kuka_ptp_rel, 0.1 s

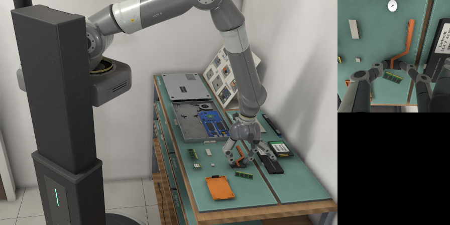R joints 64 58 6 99 -20 27 -9, 338 -466 42, 1 -1 -100, 69 -72 1, 34, tips 0 -30 180, 30 126 155, 0 27 183, -30 126 155. Torso joints 924. Base. Camera -670 -773 837, 72 46 -51, 56 -83 5

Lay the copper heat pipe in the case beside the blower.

GRIP(16.4)
